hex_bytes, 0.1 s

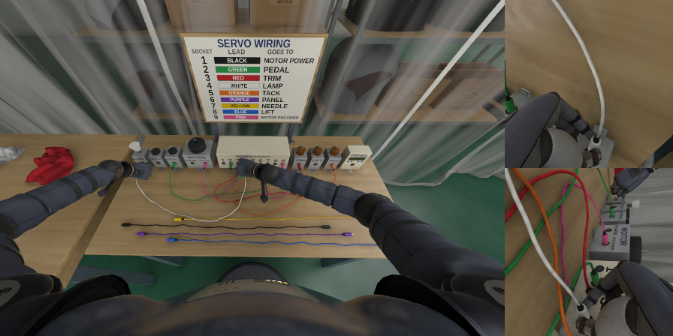R -34 652 463, 0 72 70, -100 -5 5, 3, tips 14 33 125, 16 57 126, 7 44 66, -10 42 59, -21 41 53. L -536 655 468, -53 45 72, -67 -74 -2, 2, tips 14 -34 124, 16 -58 125, 7 -44 67, -10 -42 59, -22 -41 54. Base. Head 0 54. Camera 698, 0 81 58, 100 0 0

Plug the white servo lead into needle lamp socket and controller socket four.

7E080281B800800800FFF8008008008008008008008008008008008008008008007E67FA80E800800800FFF800800800800800800800800800800800800800800800800800800800800
